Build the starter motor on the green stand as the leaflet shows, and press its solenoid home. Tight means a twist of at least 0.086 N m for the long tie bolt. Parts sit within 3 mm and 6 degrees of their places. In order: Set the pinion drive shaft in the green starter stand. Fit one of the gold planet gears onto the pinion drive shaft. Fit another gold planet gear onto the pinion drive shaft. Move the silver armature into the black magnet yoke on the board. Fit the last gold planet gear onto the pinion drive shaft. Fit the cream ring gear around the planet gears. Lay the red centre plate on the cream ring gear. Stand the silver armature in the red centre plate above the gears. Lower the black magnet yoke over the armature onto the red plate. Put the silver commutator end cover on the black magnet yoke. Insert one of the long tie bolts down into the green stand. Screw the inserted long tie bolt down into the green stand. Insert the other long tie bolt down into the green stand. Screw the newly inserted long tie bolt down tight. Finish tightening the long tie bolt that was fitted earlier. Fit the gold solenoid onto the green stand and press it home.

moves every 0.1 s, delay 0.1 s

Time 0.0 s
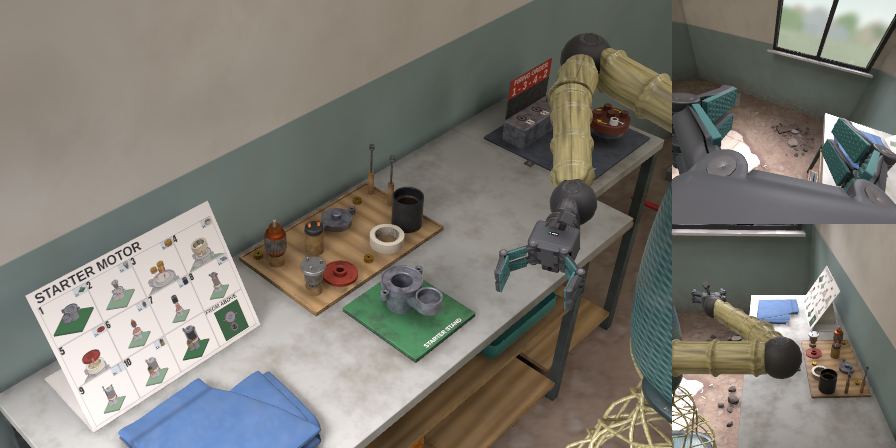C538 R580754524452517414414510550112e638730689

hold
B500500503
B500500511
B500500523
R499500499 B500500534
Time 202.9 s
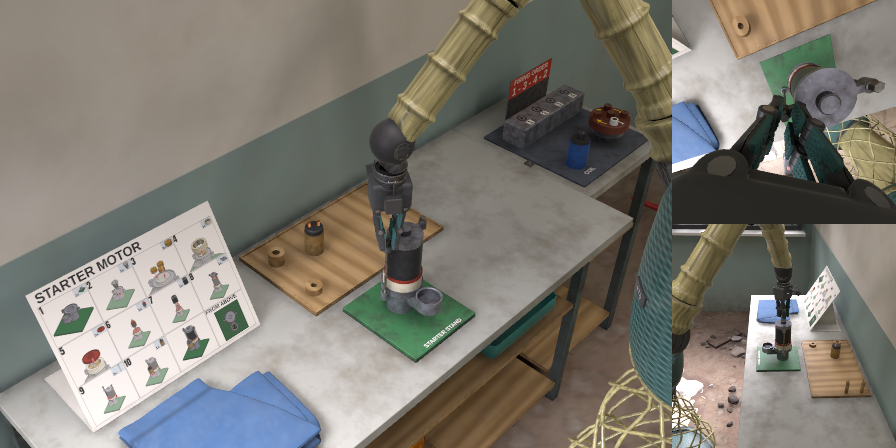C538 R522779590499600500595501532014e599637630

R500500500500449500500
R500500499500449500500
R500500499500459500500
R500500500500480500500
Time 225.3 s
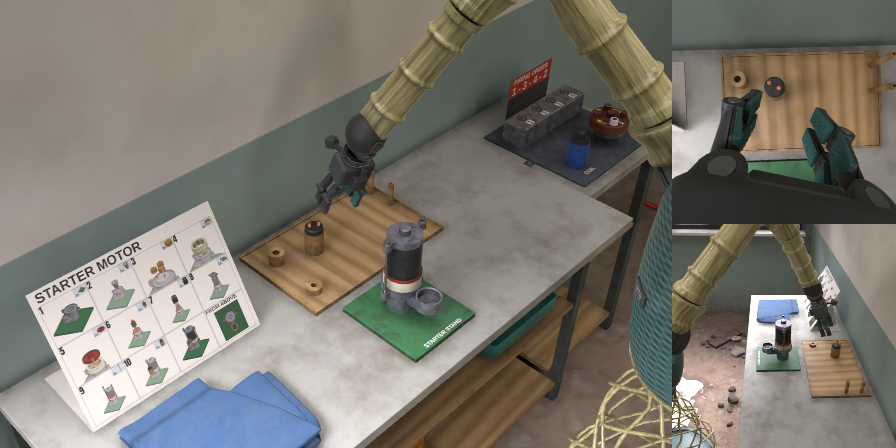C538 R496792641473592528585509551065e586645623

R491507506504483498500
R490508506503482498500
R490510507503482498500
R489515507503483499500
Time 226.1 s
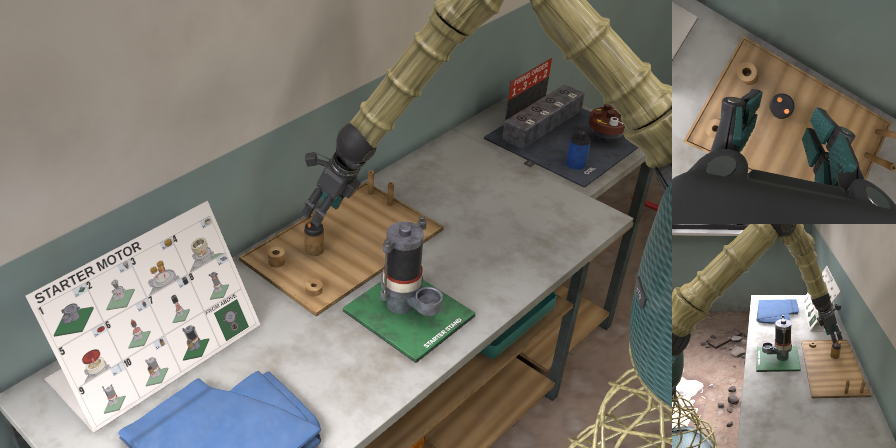C538 R487804646466592522554499584065e579656634

hold
hold
hold
R499506499
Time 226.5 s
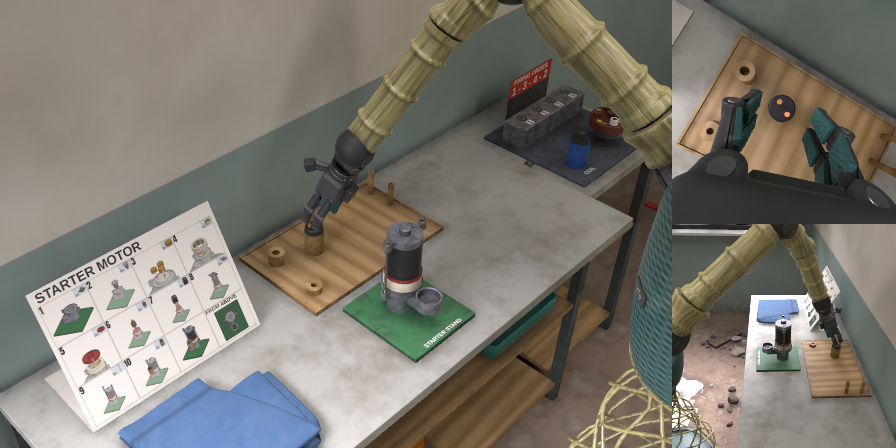C538 R487806647466591522554500584065e579657634

R499514498500499500500
R499522498
R500526499
R500527500
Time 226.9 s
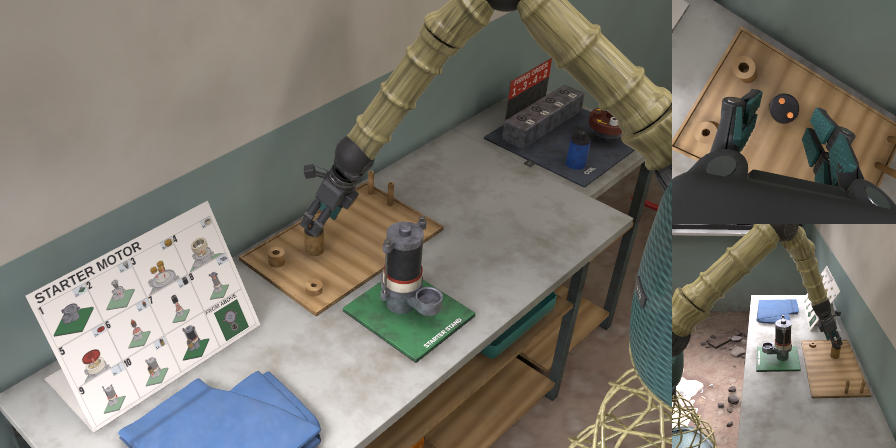C538 R486813646466591522553500585065e573661629

R500524500
R500519499
R500512500
R500505500
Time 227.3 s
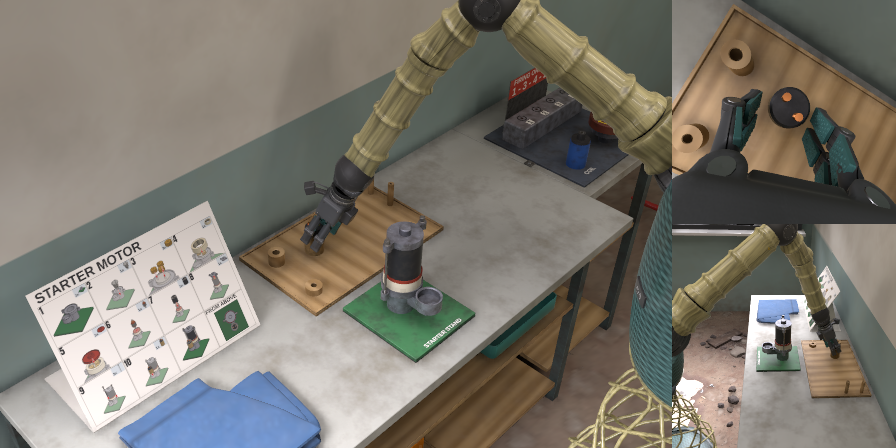C538 R486823646466591522553500585065e566667622

R501501500
hold
R500500499500500500469
hold
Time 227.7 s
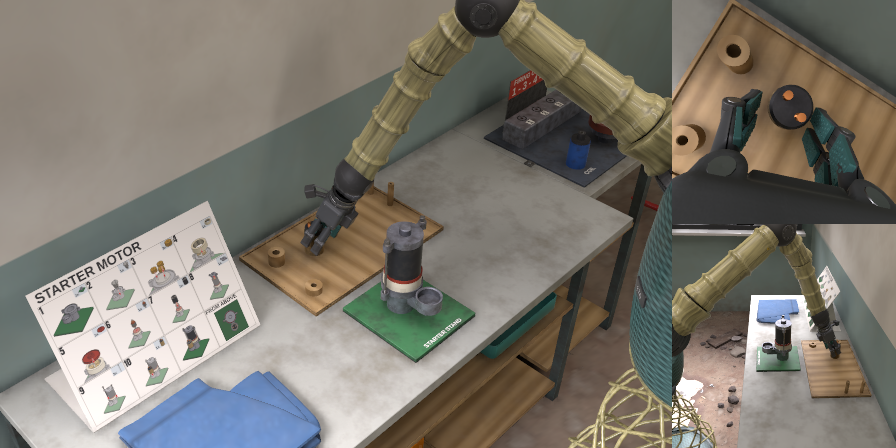C538 R486824646466591522553500585065e566667621

hold
hold
R500499500
hold
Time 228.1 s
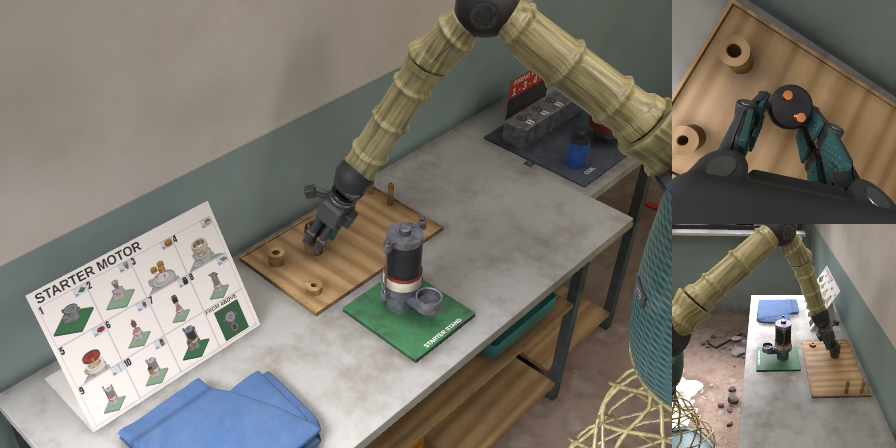C538 R486824646466591522553500585047e566667622

hold
hold
hold
hold
R500499501
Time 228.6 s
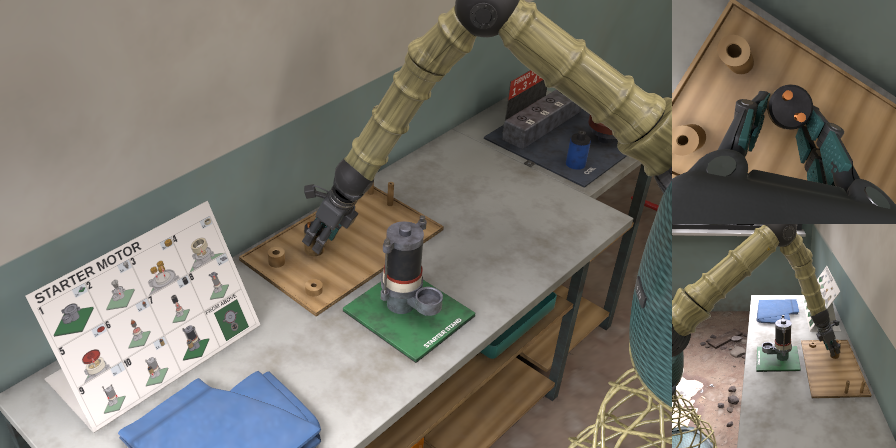C538 R486824646466591522553500585047e566667622

hold
hold
hold
R500489499
